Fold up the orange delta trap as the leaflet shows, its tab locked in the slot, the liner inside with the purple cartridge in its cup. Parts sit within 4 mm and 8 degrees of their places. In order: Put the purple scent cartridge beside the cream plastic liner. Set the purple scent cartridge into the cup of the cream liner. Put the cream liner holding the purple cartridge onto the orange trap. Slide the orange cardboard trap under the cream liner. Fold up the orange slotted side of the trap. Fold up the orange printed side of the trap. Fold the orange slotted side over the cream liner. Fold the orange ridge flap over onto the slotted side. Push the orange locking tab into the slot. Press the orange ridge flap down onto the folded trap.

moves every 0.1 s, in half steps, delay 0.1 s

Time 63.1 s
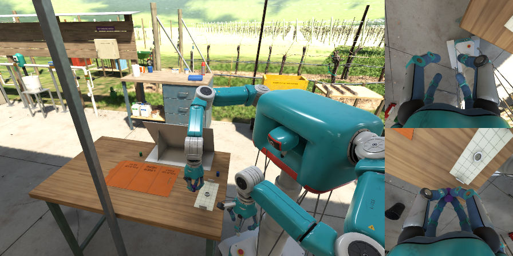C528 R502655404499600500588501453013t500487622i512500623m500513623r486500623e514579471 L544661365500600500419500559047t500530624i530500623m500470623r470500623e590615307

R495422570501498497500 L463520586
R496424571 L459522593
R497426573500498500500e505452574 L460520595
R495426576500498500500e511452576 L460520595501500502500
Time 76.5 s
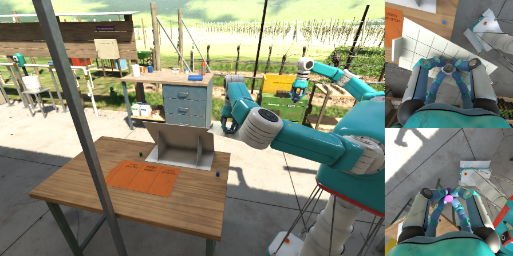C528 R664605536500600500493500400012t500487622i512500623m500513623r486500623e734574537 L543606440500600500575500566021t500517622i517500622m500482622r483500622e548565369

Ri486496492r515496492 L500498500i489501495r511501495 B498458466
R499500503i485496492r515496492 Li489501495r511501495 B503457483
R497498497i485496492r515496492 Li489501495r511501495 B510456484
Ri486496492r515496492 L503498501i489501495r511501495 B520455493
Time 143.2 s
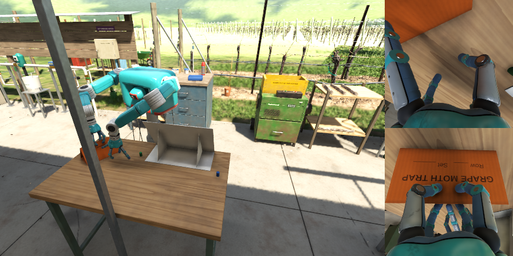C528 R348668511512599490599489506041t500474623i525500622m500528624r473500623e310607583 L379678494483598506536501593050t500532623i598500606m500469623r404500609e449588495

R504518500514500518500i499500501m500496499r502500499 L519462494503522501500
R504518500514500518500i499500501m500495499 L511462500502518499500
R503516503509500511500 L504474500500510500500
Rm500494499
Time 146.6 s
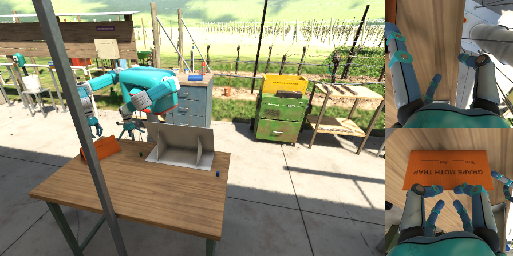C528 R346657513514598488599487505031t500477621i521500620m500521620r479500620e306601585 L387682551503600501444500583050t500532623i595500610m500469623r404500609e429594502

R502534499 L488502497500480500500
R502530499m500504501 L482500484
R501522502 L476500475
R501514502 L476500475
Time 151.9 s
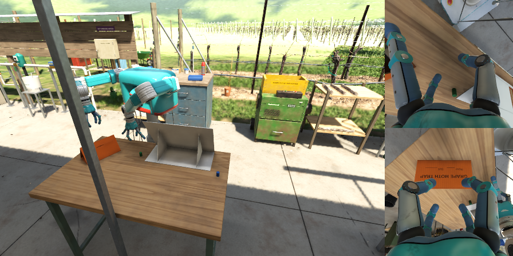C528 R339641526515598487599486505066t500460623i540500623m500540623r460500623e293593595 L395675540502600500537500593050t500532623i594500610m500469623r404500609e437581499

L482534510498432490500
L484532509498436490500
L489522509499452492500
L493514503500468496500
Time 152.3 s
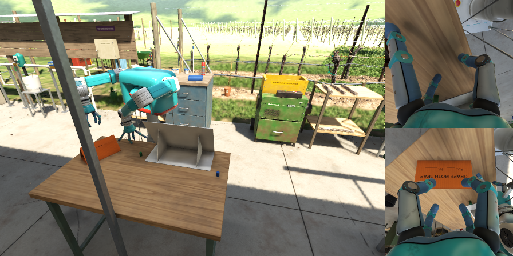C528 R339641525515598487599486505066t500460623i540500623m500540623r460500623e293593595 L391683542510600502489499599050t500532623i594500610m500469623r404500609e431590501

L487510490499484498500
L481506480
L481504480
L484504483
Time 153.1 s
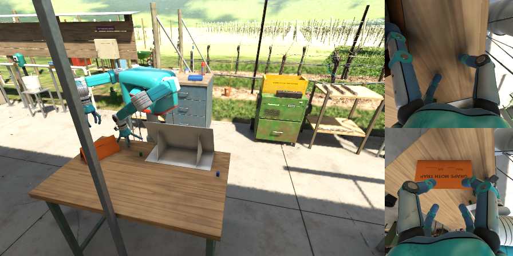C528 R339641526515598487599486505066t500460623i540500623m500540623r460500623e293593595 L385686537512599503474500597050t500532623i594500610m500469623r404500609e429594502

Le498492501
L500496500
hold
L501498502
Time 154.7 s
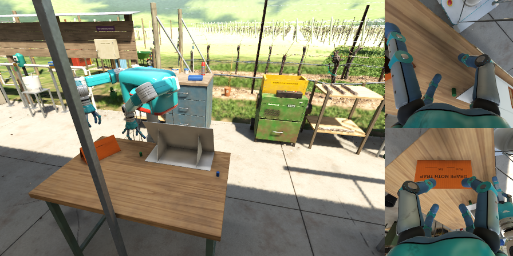C528 R339641525515598487599486505066t500460623i540500623m500540623r460500623e293593595 L395673541500600500543500590050t500532623i594500610m500469623r404500609e438580498

hold
L501498502
hold
hold
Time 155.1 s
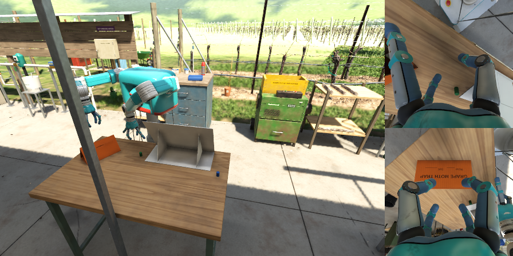C528 R339641525515598487599486505066t500460623i540500623m500540623r460500623e293593595 L396673540500600500547500588050t500532623i594500610m500469623r404500609e439579498

hold
hold
hold
hold
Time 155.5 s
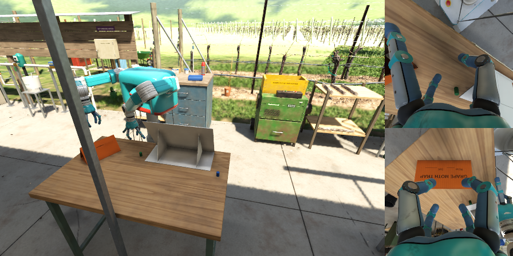C528 R339641526515598487599486505066t500460623i540500623m500540623r460500623e293593595 L396673540500600500547500588050t500532623i594500610m500469623r404500609e439579498

hold
hold
hold
hold
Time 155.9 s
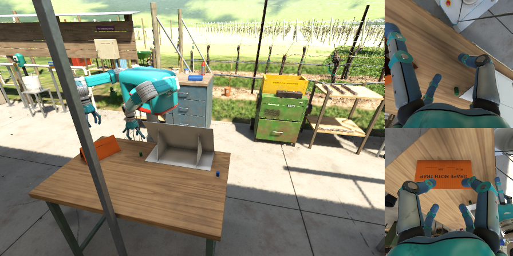C528 R339641526515598487599486505066t500460623i540500623m500540623r460500623e293593595 L396673540500600500547500588050t500532623i594500610m500469623r404500609e439579498

done
